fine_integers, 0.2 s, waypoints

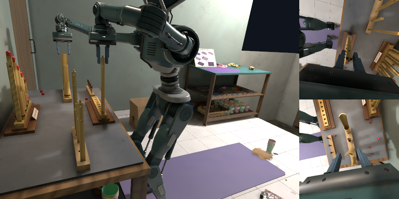R 550 -347 291, -1 34 -94, 100 1 0, 49. L 395 122 315, 0 0 -100, 100 1 0, 24. Base. Camera 563 1011 456, -40 -85 -33, -91 40 8
55033,-34670,29108,-20154,-20396,-3537,4875,39502,12228,31469,-22061,-22326,26,2393,0,0,0

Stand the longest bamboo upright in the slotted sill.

55031,-34671,27107,-20202,-20356,-3556,4875,39515,12214,31455,-22057,-22304,33,3108,-8,19,3
